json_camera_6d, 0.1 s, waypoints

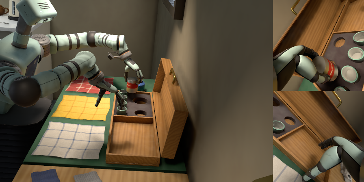R -111 58 1228, -8 91 40, 100 7 4, 81, tips 13 -10 103, 18 89 104, 3 90 105. L -22 -50 1529, -8 91 40, -90 -24 37, 51, tips 13 -8 105, 17 -70 106, 3 -72 105. Base. Camera 1483, 8 -91 -40
{"right": {"position": [-0.111, 0.058, 1.228], "rotation": [-0.007, -0.399, 0.917, 0.997, 0.070, 0.038], "gripper": 0.081, "thumb": [0.013, -0.010, 0.103], "index": [0.018, 0.089, 0.104], "middle": [0.003, 0.090, 0.105]}, "left": {"position": [-0.022, -0.050, 1.529], "rotation": [-0.437, 0.330, -0.837, -0.896, -0.242, 0.372], "gripper": 0.051, "thumb": [0.013, -0.008, 0.105], "index": [0.017, -0.070, 0.106], "middle": [0.003, -0.072, 0.105]}, "base": [0.000, 0.000, 0.000]}

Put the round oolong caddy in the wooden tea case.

{"right": {"position": [-0.111, 0.058, 1.228], "rotation": [-0.008, -0.399, 0.917, 0.997, 0.068, 0.038], "gripper": 0.081, "thumb": [0.013, -0.010, 0.103], "index": [0.018, 0.089, 0.104], "middle": [0.003, 0.090, 0.105]}, "left": {"position": [0.008, -0.020, 1.466], "rotation": [-0.408, 0.336, -0.849, -0.910, -0.226, 0.348], "gripper": 0.036, "thumb": [0.013, -0.022, 0.103], "index": [0.018, -0.062, 0.105], "middle": [0.004, -0.066, 0.105]}, "base": [0.001, 0.001, -0.001]}
